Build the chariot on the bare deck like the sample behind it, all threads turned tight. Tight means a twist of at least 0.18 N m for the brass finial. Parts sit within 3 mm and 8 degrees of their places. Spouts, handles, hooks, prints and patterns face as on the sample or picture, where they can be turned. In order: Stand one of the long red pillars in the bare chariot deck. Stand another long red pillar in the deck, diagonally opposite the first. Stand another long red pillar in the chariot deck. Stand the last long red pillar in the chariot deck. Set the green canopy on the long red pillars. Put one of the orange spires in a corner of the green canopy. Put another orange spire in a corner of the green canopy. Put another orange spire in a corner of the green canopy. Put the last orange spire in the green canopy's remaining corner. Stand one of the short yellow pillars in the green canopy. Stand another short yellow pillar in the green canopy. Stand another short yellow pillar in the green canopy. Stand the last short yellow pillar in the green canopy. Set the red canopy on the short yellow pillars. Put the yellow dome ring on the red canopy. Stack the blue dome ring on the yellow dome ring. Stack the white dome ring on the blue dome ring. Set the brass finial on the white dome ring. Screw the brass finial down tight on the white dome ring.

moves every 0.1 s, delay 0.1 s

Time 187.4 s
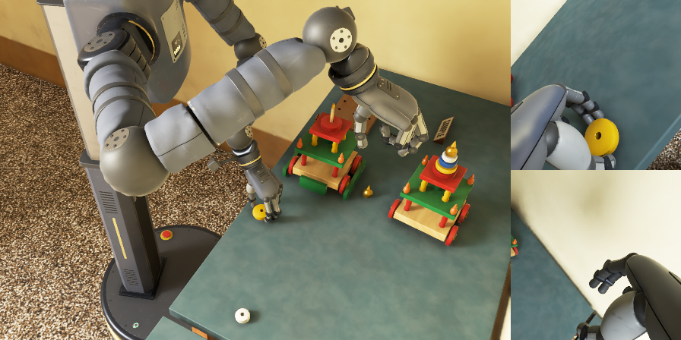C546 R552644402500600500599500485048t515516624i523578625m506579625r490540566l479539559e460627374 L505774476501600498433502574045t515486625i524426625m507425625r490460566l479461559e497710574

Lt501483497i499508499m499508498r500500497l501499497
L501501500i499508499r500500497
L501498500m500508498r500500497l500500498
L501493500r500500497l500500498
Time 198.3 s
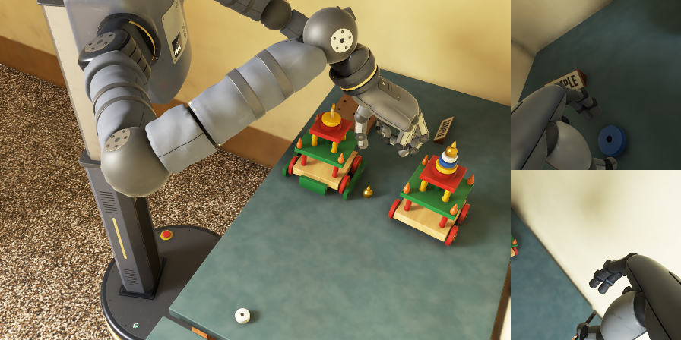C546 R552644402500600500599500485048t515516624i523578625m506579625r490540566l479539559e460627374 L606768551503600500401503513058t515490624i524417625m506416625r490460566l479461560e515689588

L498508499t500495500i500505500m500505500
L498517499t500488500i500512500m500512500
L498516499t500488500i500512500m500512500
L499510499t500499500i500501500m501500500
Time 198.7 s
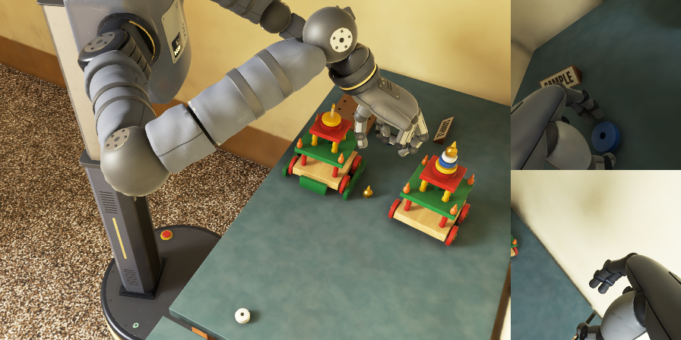C546 R552644402500600500599500485048t515516624i523578625m506579625r490540566l479539559e460627374 L605773550503600500401503514042t515482624i524426625m506425625r490460566l479461560e514691586

L500505500t500494499i499502500m500501500r500500499l500500499
Lt501488498i499505499m500504499r500500497l500500497
Lt501484497i499508499m500508498l501500497
L500501500r500500497
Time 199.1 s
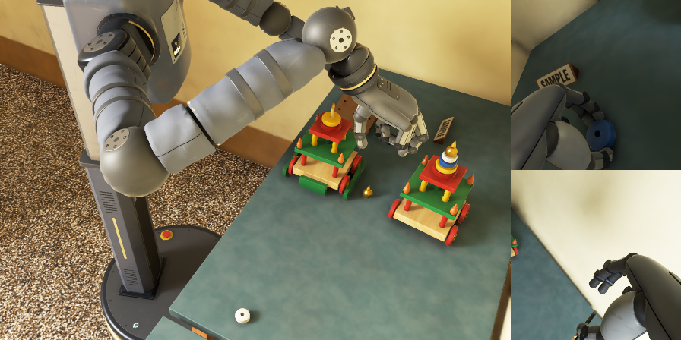C546 R551644402500600500599500485048t515516624i523578625m506579625r490540566l479539559e460627374 L605774550503600500401503513036t515478624i523427625m506427625r490460565l479461558e515692584

Lt501485497i499509498m500507498r500500497l501499497
hold
Lr500500497l500500498
Lr500500497l500500498
L500497500
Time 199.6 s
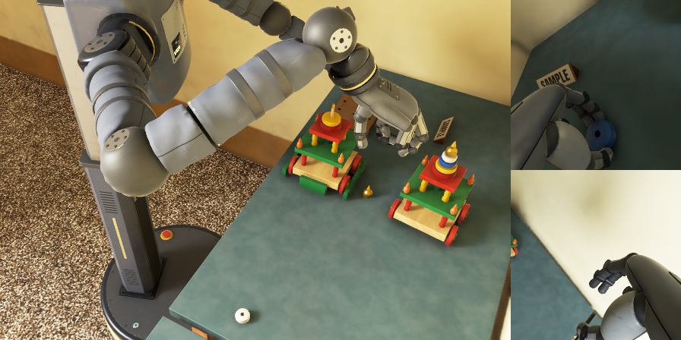C546 R552644402500600500599500485048t515516624i523578625m506579625r490540566l479539559e460627374 L605774550503600500401503514035t515478624i523428625m507428625r490460561l479460555e514692584

L499492500
L495485497499501500500r500499498l500499499e499494516
L489478493499502500500
L482467489500503500500
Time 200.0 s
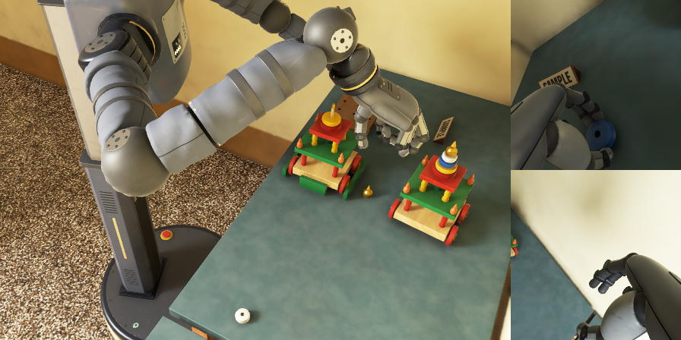C546 R552644402500600500599500485048t515516624i523578625m506579625r490540566l479539559e460627374 L604771550503600500401503514035t515478624i523429625m507428625r490460558l479460553e514690588

L476460485500503500500r499499499l500499499
L473456483500503500500
L472456483500503500500
L471456482500503501500r500498499
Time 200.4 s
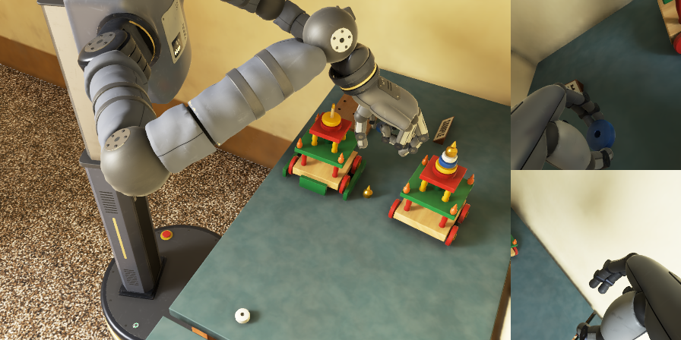C546 R552644402500600500599500485048t515516624i523578625m506579625r490540566l479539559e460627374 L595755544504600500402504518035t515478624i523429625m507428625r490459557l478459551e510687600

L470456481500503501500e499486516
L470457480500503501500e500486513
L469459480500503501500e501488509
L469459480500503501500
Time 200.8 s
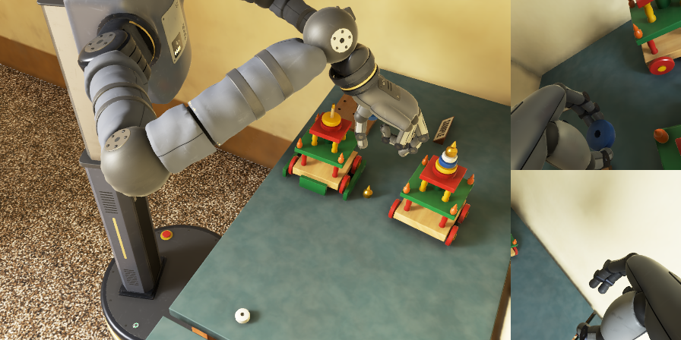C546 R552644402500600500599500485048t515516624i523578625m506579625r490540566l479539559e460627374 L582736536503600500403503522035t515478624i523429625m507428625r490457556l478459551e509682607

L467460479500503501500
L466461478500503501500
L467463478500503500500
L469468480500504500500
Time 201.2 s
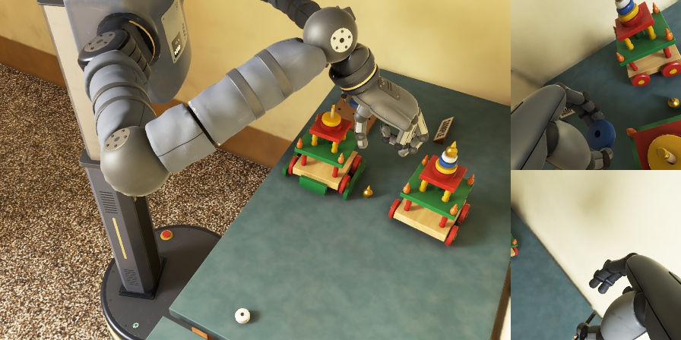C546 R552644402500600500599500485048t515516624i523578625m506579625r490540566l479539559e460627374 L567719527503600499404503526035t515478624i523429625m507428625r490457556l478459551e510678608

L474475483
L485486490500502501500
hold
hold
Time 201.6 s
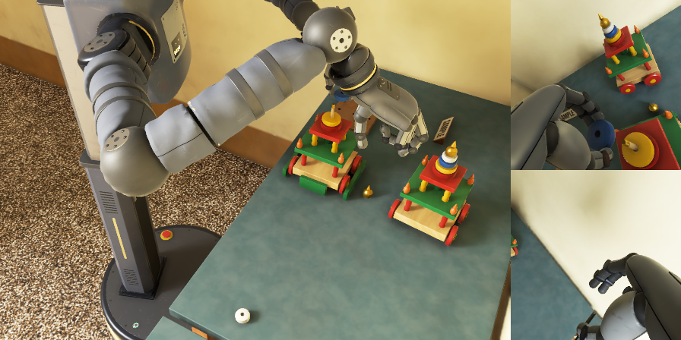C546 R552644402500600500599500485048t515516624i523578625m506579625r490540566l479539559e460627374 L557709520504600499405504530035t515478624i523429625m507428625r490457556l478459551e513677606

hold
hold
L492500495
L485501490
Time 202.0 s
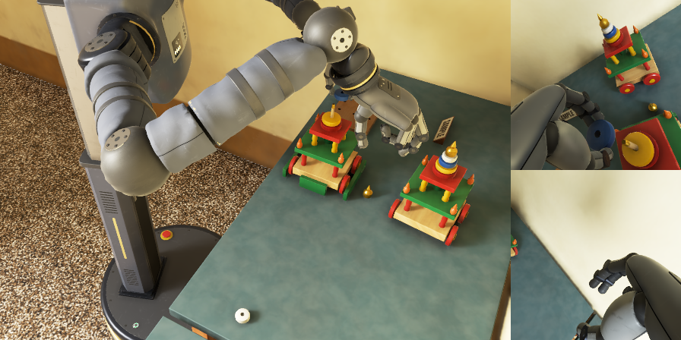C546 R552644402500600500599500485048t515516624i523578625m506579625r490540566l479539559e460627374 L557708520503600499405503531035t515478624i523429625m507428625r490457556l478459551e513677606

L486503491
L491504495
L496504498e501500500
L499504500
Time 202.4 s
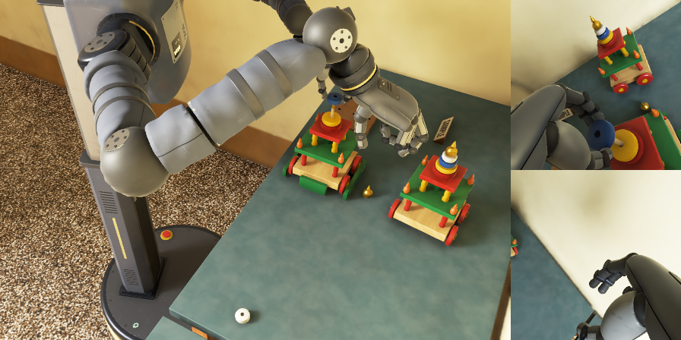C546 R552644402500600500599500485048t515516624i523578625m506579625r490540566l479539559e460627374 L552709517503600499405503531035t515478624i523429625m507428625r490457556l478459551e513679603

hold
hold
hold
L500501499
L500503500
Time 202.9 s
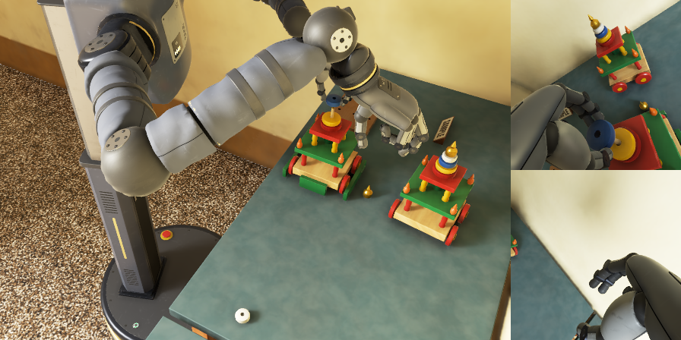C546 R552644402500600500599500485048t515516624i523578625m506579625r490540566l479539559e460627374 L551710517503600499405503531035t515478624i523429625m507428625r490457556l478459551e514679604

L500505500
L500506500
L499506500
L499506500
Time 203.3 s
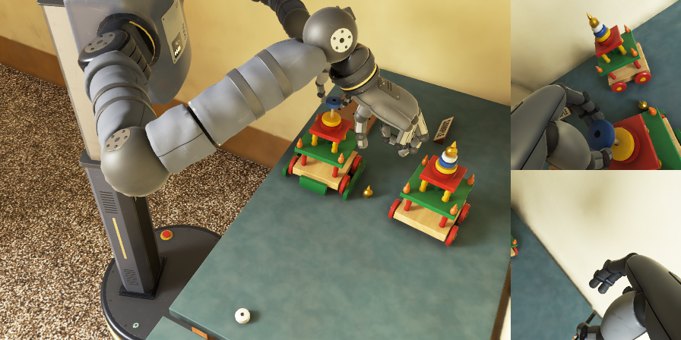C546 R552644402500600500599500485048t515516624i523578625m506579625r490540566l479539559e460627374 L551712517503600499405503531035t515478624i523429625m507428625r490457556l478459551e513680604

L500506501
L500506501t503484497m499506499
L500505500
L500505500
